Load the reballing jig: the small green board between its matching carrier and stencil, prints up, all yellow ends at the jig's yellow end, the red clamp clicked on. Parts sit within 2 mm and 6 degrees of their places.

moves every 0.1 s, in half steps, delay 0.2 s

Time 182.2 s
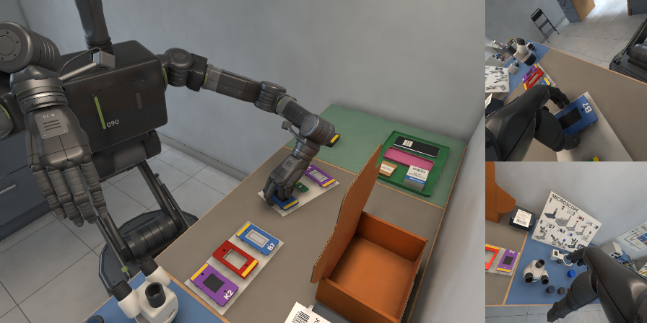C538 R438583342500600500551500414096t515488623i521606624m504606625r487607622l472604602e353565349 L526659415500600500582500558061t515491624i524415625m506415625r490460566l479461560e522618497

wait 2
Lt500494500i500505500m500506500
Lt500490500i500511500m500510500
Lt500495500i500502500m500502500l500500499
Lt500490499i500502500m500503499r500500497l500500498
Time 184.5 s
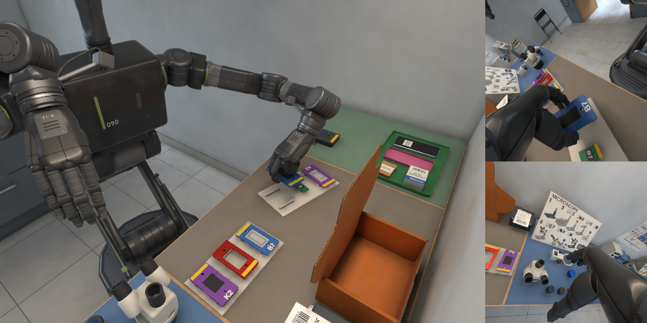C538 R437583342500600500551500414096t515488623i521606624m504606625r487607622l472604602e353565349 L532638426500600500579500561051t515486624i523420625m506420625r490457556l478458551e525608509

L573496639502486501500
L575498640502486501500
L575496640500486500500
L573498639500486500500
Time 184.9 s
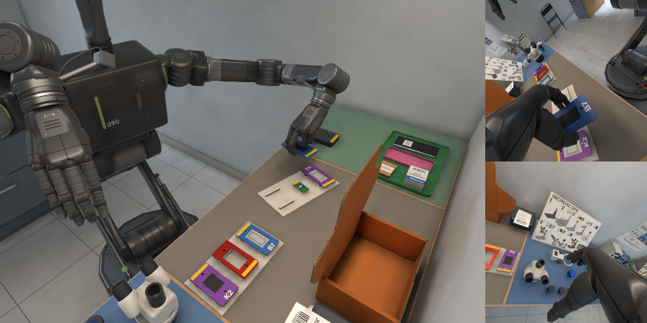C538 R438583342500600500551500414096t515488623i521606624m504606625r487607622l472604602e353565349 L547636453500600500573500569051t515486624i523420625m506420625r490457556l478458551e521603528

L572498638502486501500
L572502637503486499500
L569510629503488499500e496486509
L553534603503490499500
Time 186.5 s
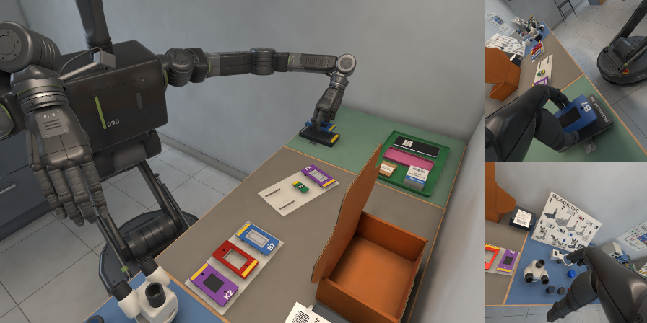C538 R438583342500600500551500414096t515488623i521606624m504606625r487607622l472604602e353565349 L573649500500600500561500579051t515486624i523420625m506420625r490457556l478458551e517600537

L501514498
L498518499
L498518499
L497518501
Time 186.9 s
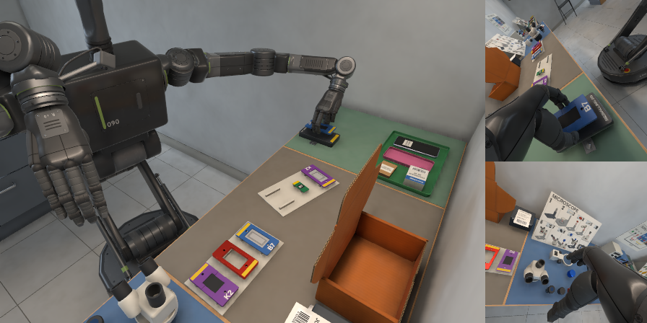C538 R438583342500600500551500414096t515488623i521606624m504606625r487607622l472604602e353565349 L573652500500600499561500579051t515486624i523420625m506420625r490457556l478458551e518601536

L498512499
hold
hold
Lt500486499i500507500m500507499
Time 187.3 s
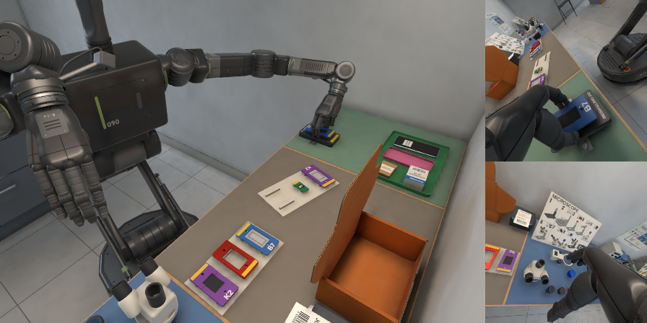C538 R438583342500600500551500414096t515488623i521606624m504606625r487607622l472604602e353565349 L573655500500600499561501579051t515486624i524420625m506420625r490457556l478458551e518602536

Lt500495500i500502500m500502500
L497498501t500501500i500499500m500499500
Lt500501500i500499500m500499500
Lt500502500i500498500m500498500
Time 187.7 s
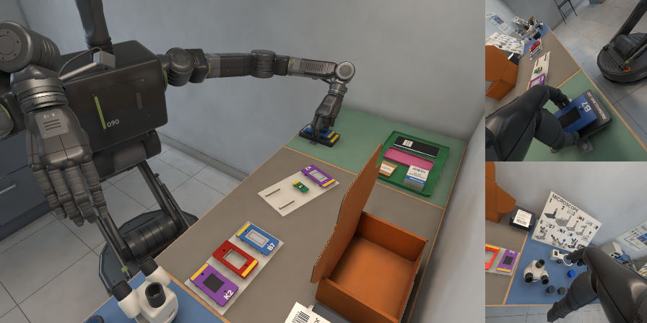C538 R438583342500600500551500414096t515488623i521606624m504606625r487607622l472604602e353565349 L573655500500600499561500579053t515487625i524419626m506419625r490457556l478458551e518602535

Lt500502500i500498500m500498500
Lt500505500i500495500m500495500r500501501l500501501
L498498499500500500500t500504500i500495500m500495500r500501502l501503503
Lm500495500r500502506l501503504
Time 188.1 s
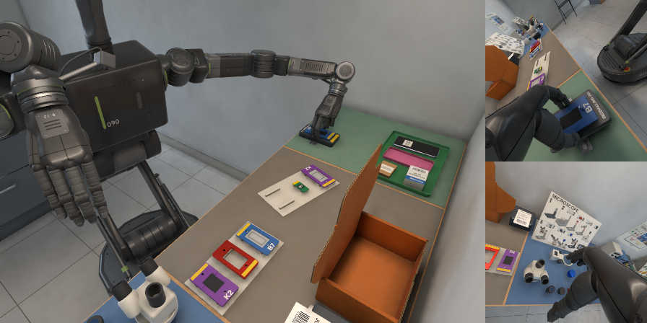C538 R438583342500600500551500414096t515488623i521606624m504606625r487607622l472604602e353565349 L573655500500600499561501579059t515490625i524416626m506416625r490457556l478458551e518602535

Li500500499r500501504l501501505
L497496501i500501500m500499500r500501507l500500503
L496486500m500502500l500500502
L496474500r500501503l500500502
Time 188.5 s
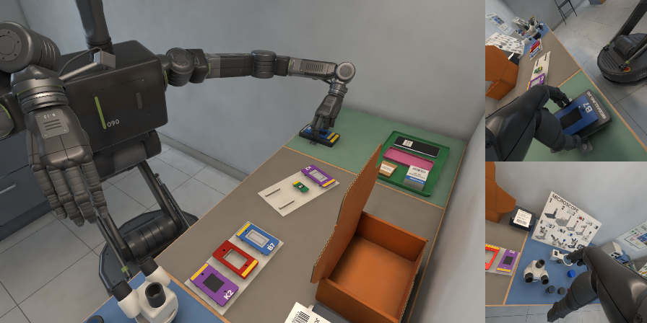C538 R438583342500600500551500414096t515488623i521606624m504606625r487607622l472604602e353565349 L573655500500600499561501579065t515493625i524414625m506412625r490459562l479461556e518602535

L498458499r500500501
L498446499r500500501l500500502
L498450499
L497464501l501500501
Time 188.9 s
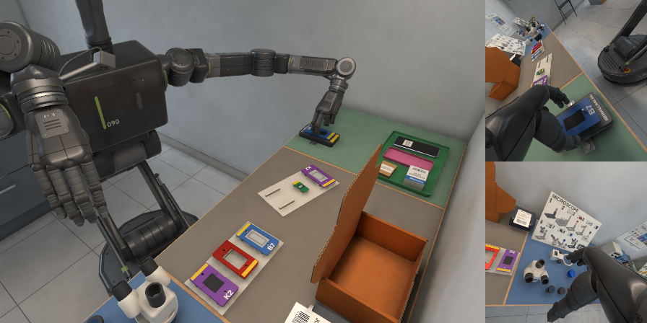C538 R438583342500600500551500414096t515488623i521606624m504606625r487607622l472604602e353565349 L573648500500600499561501579064t515493625i524414626m506414625r490460566l478461558e518601536

L497480501
hold
hold
hold
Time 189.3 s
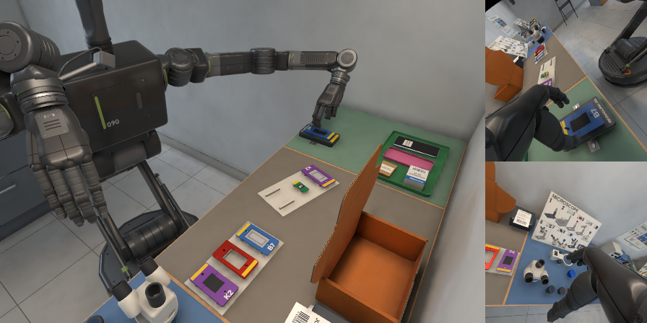C538 R438583342500600500551500414096t515488623i521606624m504606625r487607622l472604602e353565349 L573644500500600499561501579064t515493625i524414626m506414625r490460566l479461559e518600536

hold
hold
L496498499
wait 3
Li500499500m500501500
Lt500504501i498494501m499511498
Lt500511500i495487500m499533479
Lt500516499i494484499m500539461
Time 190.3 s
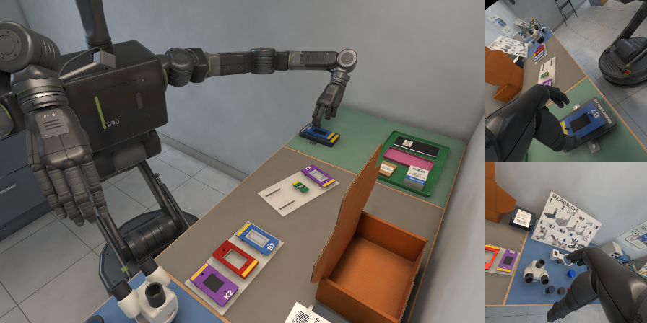C538 R438583342500600500551500414096t515488623i521606624m504606625r487607622l472604602e353565349 L573644500500600499561501579064t515493625i524413626m506415625r490460566l479461559e518600536

Lt500514498i494488498m501526459
Li496494498m501509476
Lt500503499m501503491
Lm500500494
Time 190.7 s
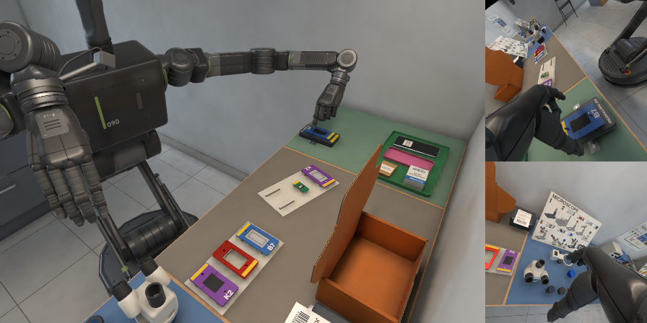C538 R438583342500600500551500414096t515488623i521606624m504606625r487607622l472604602e353565349 L573644500500600499561501579069t515509624i517396624m506455587r490460566l479461559e518600536

hold
hold
L496482499t500493501i500502500
L495468492t500488501i500507500
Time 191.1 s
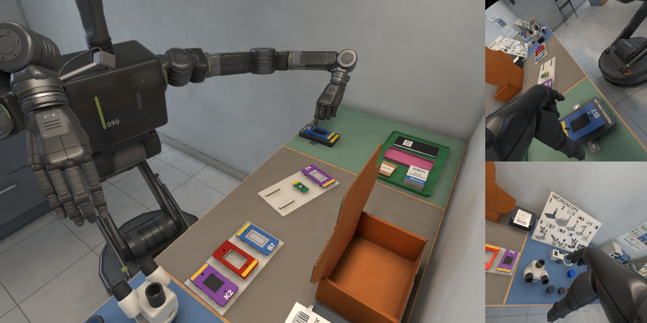C538 R438583342500600500551500414096t515488623i521606624m504606625r487607622l472604602e353565349 L573644500500600499561501579070t515512623i515398625m506456575r490460566l479461559e518600536

L481466461500504500500t500486500i500510500
L465474423500510500500t500488495i500508498
L452482385500514500500t500488488i500509490
L443490363500516500500t500489484i500512482e515512465
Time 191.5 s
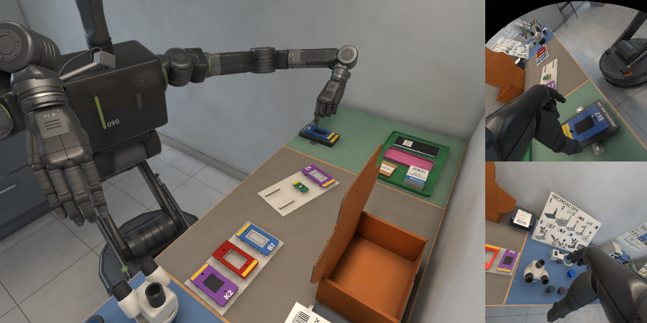C538 R438583342500600500551500414096t515488623i521606624m504606625r487607622l472604602e353565349 L571639495500600499563501578050t515498624i515409626m506456574r490460566l479461559e518599535

L437494350500516500500t501491488i501510485
L435496349500516500500t501489493i501510492
L437498350500518500500t500499499i500499501
L437498350500518500500t500494499i500504499m500500498r500500498l500500499
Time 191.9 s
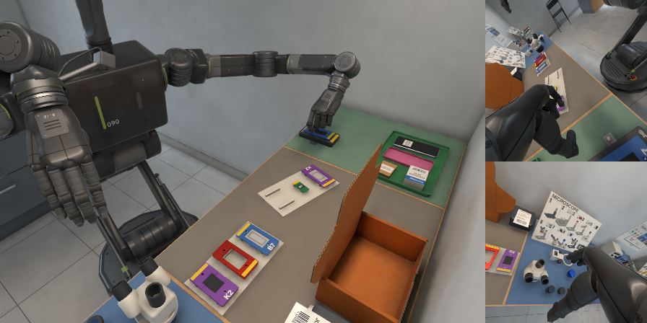C538 R438583342500600500551500414096t515488623i521606624m504606625r487607622l472604602e353565349 L560638468500600500571500571029t516483608i516423608m506456574r490460566l479461559e522603526

L437504350500518500500t500497499i500504499m501500500r499500500l500500501
L441516358498516499500i501502499m500500501l500500501e509520397
L453544392498512499500t500502500i500501500m500500501r500500501e502522422
L471566436498506499500t500499500i501504499m500500498r500500498l500500498e496526454
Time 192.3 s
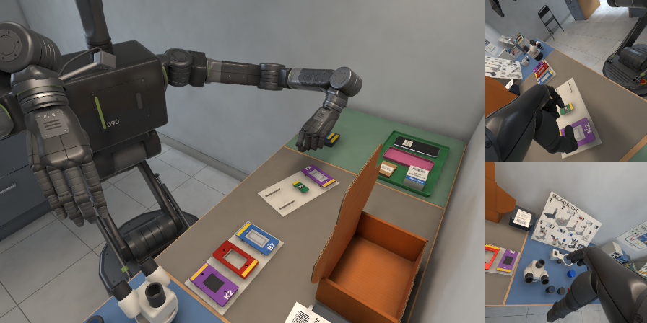C538 R438583342500600500551500414096t515488623i521606624m504606625r487607622l472604602e353565349 L548639438500600501579500561020t516477606i517428607m507456574r490460566l479461559e525608506

L487566473t500499500i500502500m499500500r501500500l500501500
L496548494t500498499i500504499m500500499r500500499l500500499
L499524502t501500500i500499500m500500501r500500501l500500501
L497508501500502500500
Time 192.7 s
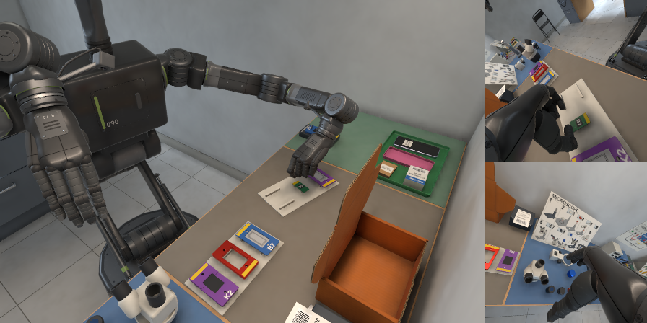C538 R438583342500600500551500414096t515488623i521606624m504606625r487607622l472604602e352565349 L543650425500600500581500558018t516477606i517430607m506456573r490460565l478461559e524613500

Lt500501501
L497496501500500500500i500499501
hold
hold
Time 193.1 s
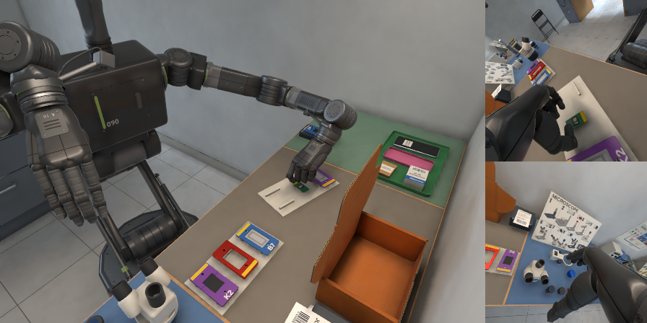C538 R438583342500600500551500414096t515488623i521606624m504606625r487607622l472604602e352565349 L543653425500600500582500557019t517477606i517430607m506456574r490460566l478461560e524613500

hold
hold
L499498502
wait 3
L498506499
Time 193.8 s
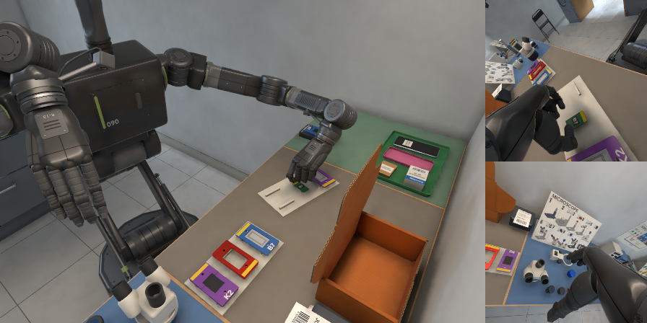C538 R438583342500600500551500414096t515488623i521606624m504606625r487607622l472604602e352565349 L543653426500600500582500558019t517477607i517429608m506456574r490460566l478461560e524613500

L498516499
L498530499
L498538499
L498536499
L499526502
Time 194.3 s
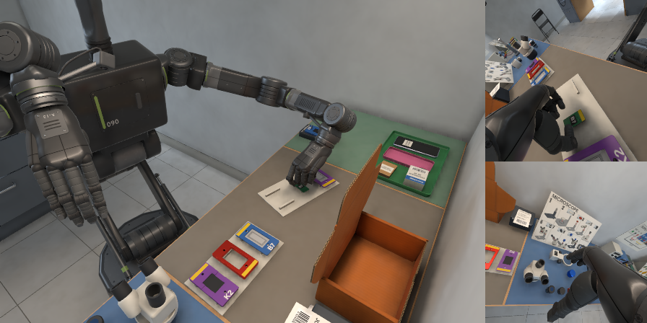C538 R438583342500600500551500414096t515488623i521606624m504606625r487607622l472604602e353565349 L543657425500600500582500558019t517477607i517429608m506456574r490460566l478461560e523615500

L499510502
hold
L497498501
hold
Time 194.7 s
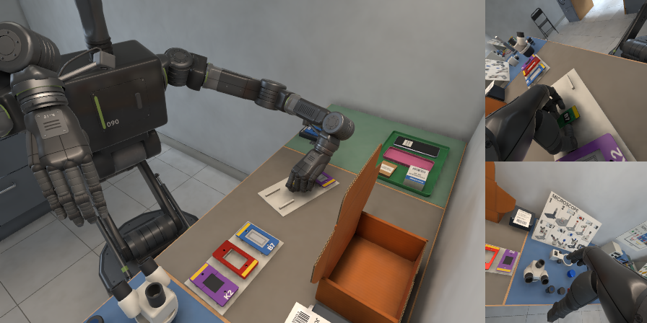C538 R438583342500600500551500414096t515488623i521606624m504606625r487607622l472604602e353565349 L543662425500600500582500558019t517477607i517429608m506456574r490460566l478461560e523617499

hold
Lt501494500i501506500
Lt501489500i501511500
Lt500498499i500502499
Lt500498498i500501498m500500497r500500497l501500497
Li500501498
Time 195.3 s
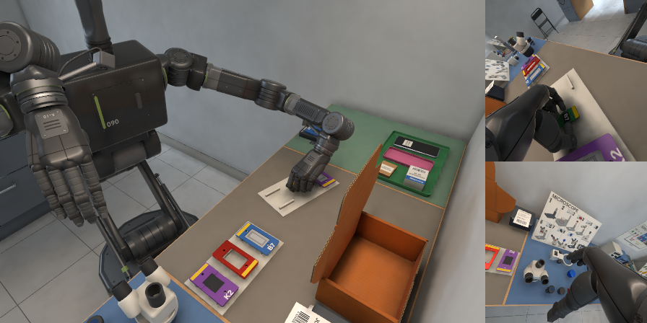C538 R438583342500600500551500414096t515488623i521606624m504606625r487607622l472604602e352565349 L543662425500600500582500558010t517471607i518436608m506456574r490460566l478461560e523617500

Lt500498499i500502499m500500497r500500497
Lt500497500i500503500m500500497r500500497l501500498
Lm500500497l501499498
Lm500500497r500500497l500500498
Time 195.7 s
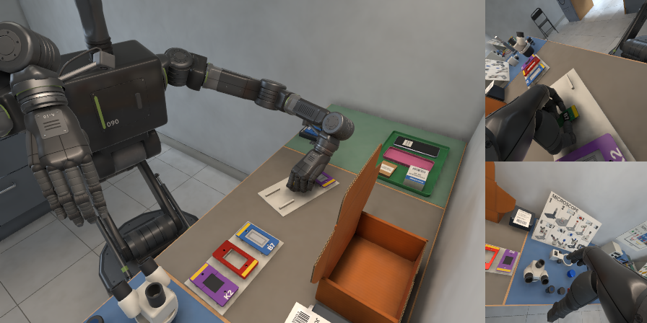C538 R438583342500600500551500414096t515488623i521606624m504606625r487607622l472604602e352565349 L543662425500600500582500558010t517471606i518435607m506456571r490460563l479461557e523617500

Lt501496499i501504499m500500497l500500498
Lm500500497r500499498l500499498
hold
hold
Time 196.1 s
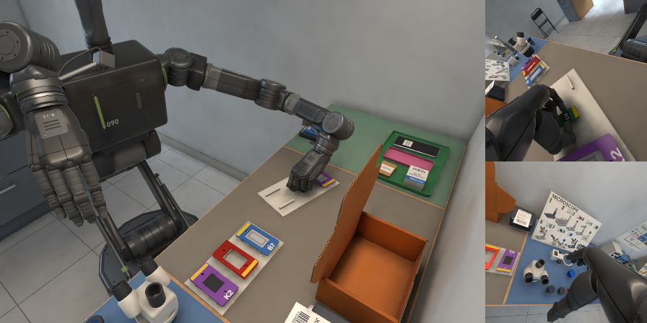C538 R438583342500600500551500414096t515488623i521606624m504606625r487607622l472604602e353565349 L543662425500600500582500558010t517471606i518435608m506456567r490460560l479461554e523617500

L497484501t500496499m500499499r499499499l500499499
L497466501
L500430500
L500404504500496500500
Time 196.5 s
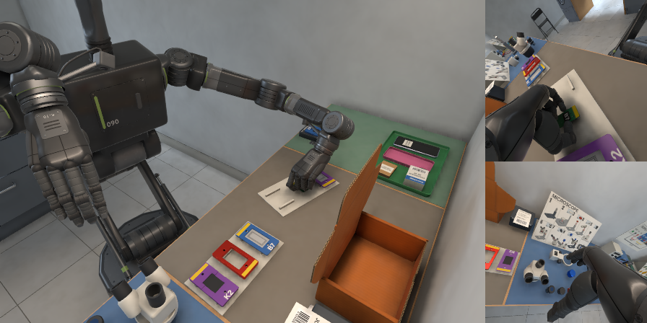C538 R438583342500600500551500414096t515488623i521606624m504606625r487607622l472604602e353565349 L543659425500600500582500558011t518471607i518435608m506455564r490459558l478459552e523616500

L505392521500474500500e510458536
L513402539500448500500
L521434557500426500500
L522468566500416500500
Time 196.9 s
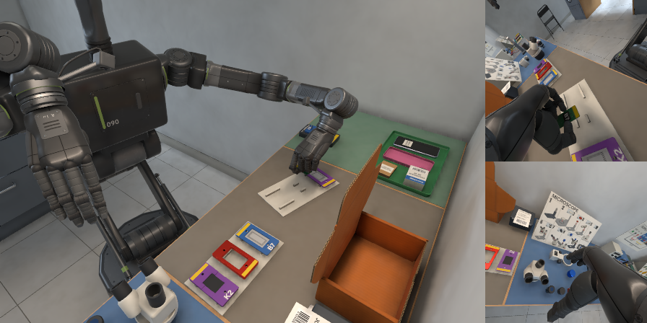C538 R438583342500600500551500414096t515488623i521606624m504606625r487607622l472604602e352565349 L545640429500600500570500571011t518471607i518435608m506455564r490459558l478459552e525609507

L524488571500410500500
L525494569498408499500
L523496569498408499500
L523498569500406500500
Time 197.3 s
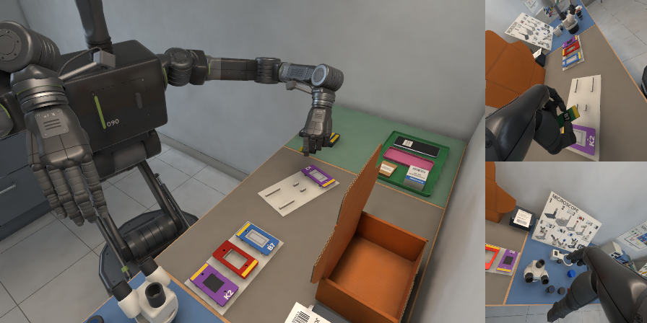C538 R438583342500600500551500414096t515488623i521606624m504606625r487607622l472604602e353565349 L550637443500600500518499598011t518471607i518435608m506455564r490459558l478459552e520603531

L525496569500406500500
L525498569498408499500
L524498571498408499500
L522498571500408500500
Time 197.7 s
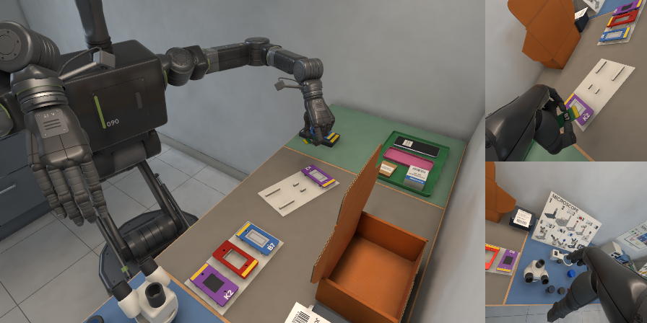C538 R438583342500600500551500414096t515488623i521606624m504606625r487607622l472604602e353565349 L556637456501600501455500589011t518471607i518435608m506455564r490459558l478459552e511591548

L523496569500406500500e477478526
L526496568500406500500
L526496568498406499500
L525496569500406500500
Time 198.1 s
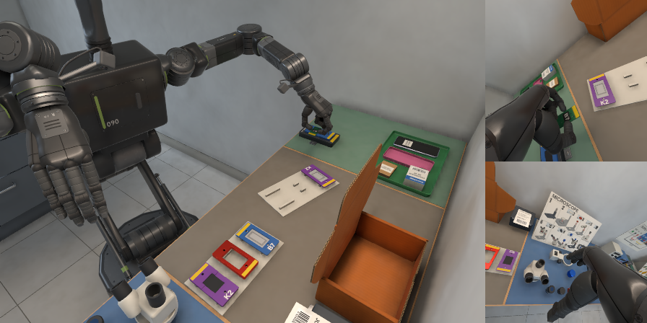C538 R438583342500600500551500414096t515488623i521606624m504606625r487607622l472604602e353565349 L560637470500600500411500546011t518471607i518435608m506455564r490459558l478459552e506585554

L525498569500406500500
L525498569500406500500
L525498569500406500500
L525502569502406501500
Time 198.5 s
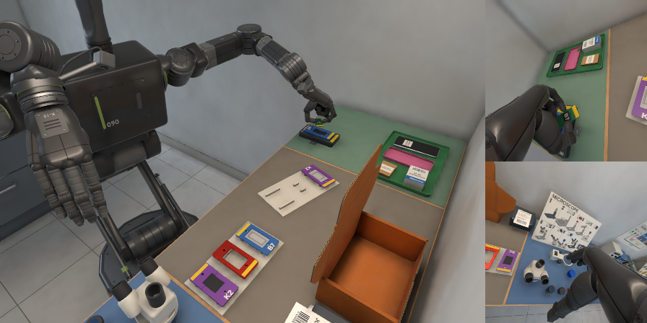C538 R438583342500600500551500414096t515488623i521606624m504606625r487607622l472604602e353565349 L566636484501600499401501484011t518471607i518435608m506455564r490459558l478459552e507586553

L523518569502408501500
L522540562502414501500
L514568542501442503500
L505588521501470503500
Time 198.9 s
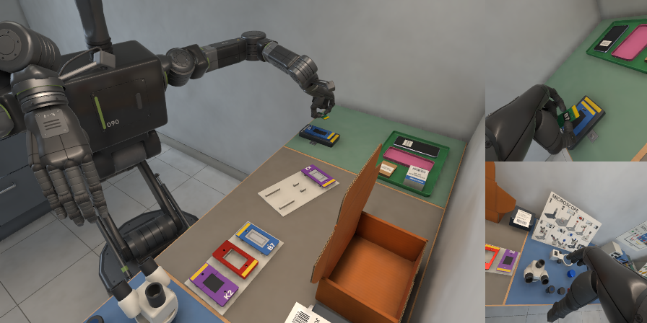C538 R438583342500600500551500414096t515488623i521606624m504606625r487607622l472604602e353565349 L571640498502600500429501430011t518471607i518435608m506455564r490459558l478459552e511591548

L499578508
L497550503
L496520500
L496506499
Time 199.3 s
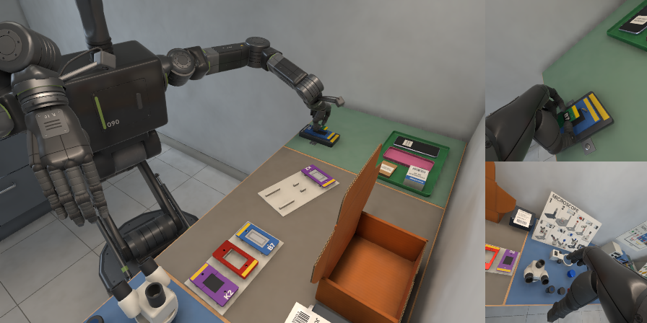C538 R438583342500600500551500414096t515488623i521606624m504606625r487607622l472604602e353565349 L572655501501600500439500421011t518471607i518435608m506455564r490459558l478459552e512595545

hold
L498498499500498500500
hold
hold
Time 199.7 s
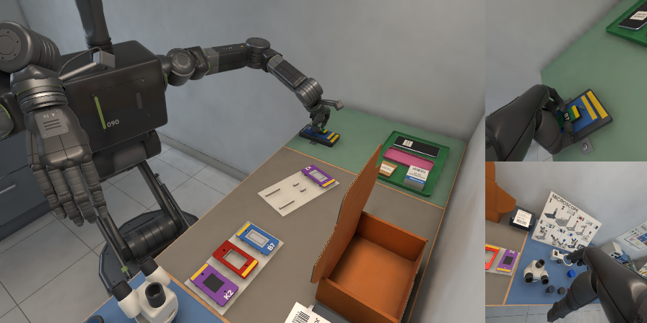C538 R438583342500600500551500414096t515488623i521606624m504606625r487607622l472604602e353565349 L572656500500600500439501421011t518471607i518435608m506455564r490459558l478459552e513596545

L498500499499500497500
L496506499495500496500
L496508500
L497506501
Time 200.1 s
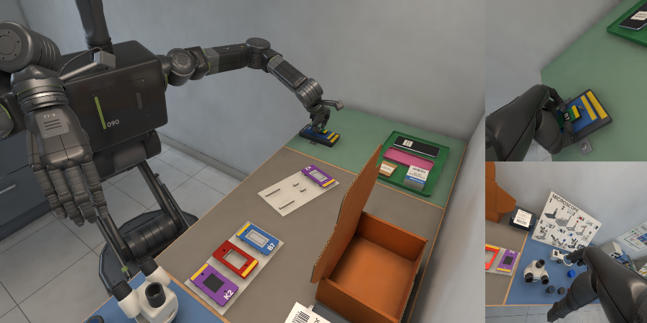C538 R438583342500600500551500414096t515488623i521606624m504606625r487607622l472604602e353565349 L572657500502600499439500420011t518471607i518435608m506455564r490459558l478459552e512595545

L498504499498500499500
L498504499
hold
hold
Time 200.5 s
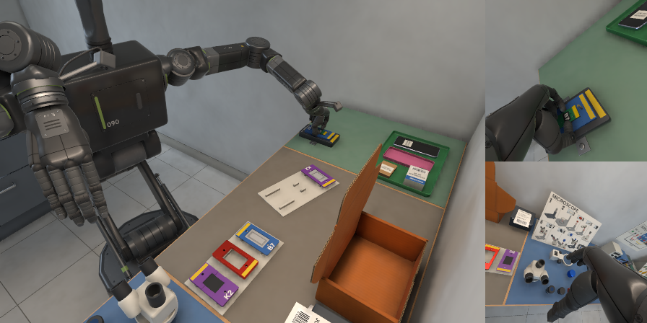C538 R438583342500600500551500414096t515488623i521606624m504606625r487607622l472604602e353565349 L572659500502600498439499420011t518471607i518435608m506455564r490459558l478459552e512595546

hold
Lt500498499i500502499
Lt500500499i500501500
Lt500501500i500499500
Lt500502500i500498500
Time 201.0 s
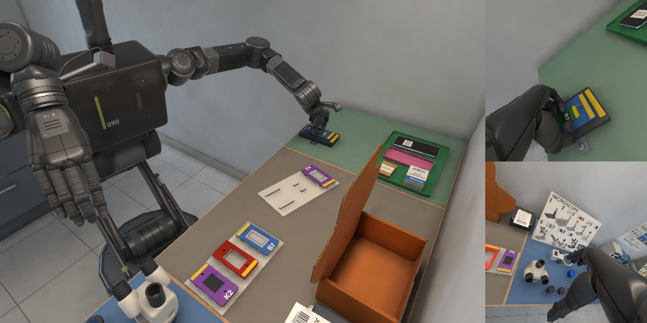C538 R438583342500600500551500414096t515488623i521606624m504606625r487607622l472604602e353565349 L572659500502600497439499420011t517471606i518435608m506455564r490459558l478459552e512595546

Lt500503500i500497500
Lt500503500i500497500m500501504r500501503l500501502
Li499498500m500500506r501502503l500502505
Lm500500506r500501506
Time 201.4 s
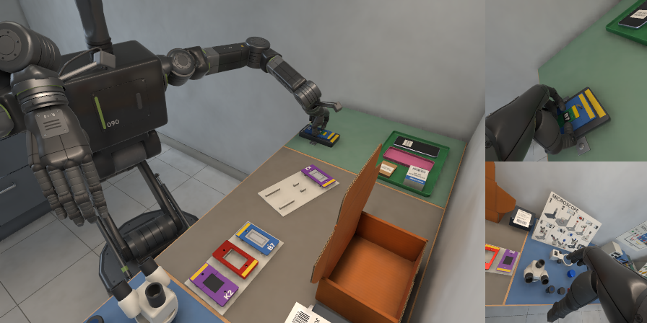C538 R438583342500600500551500414096t515488623i521606624m504606625r487607622l472604602e353565349 L572659500502600497439499420015t517474606i518432608m506456565r490459559l478459553e512595546

L497492501m500500505l500500503
L497484501l501500502
L497466501m500501502r500500502
L496450499
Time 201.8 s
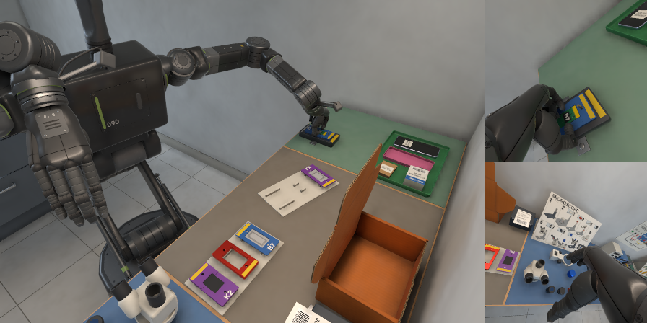C538 R438583342500600500551500414096t515488623i521606624m504606625r487607622l472604602e353565349 L572658500502600497439499420016t517475606i517431608m506456573r490460564l478460558e512595546

L497446501m500500501l500500501
L497458501
L498472499
hold
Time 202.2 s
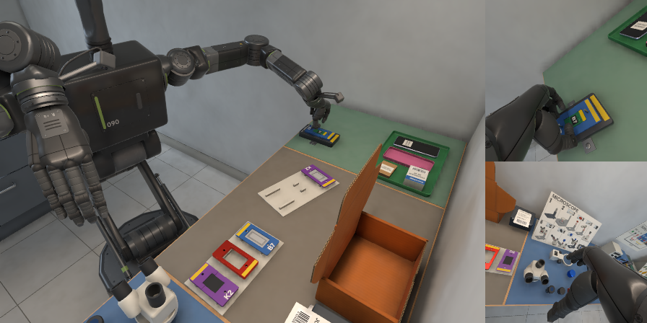C538 R438583342500600500551500414096t515488623i521606624m504606625r487607622l472604602e353565349 L572649500502600497439499420016t517475606i517431608m506457574r490460566l478461559e512593547

hold
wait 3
Lt500500501i500499502m500500501
Lt500506509i500491511m499499512
Lt500518517i501478517m498487534
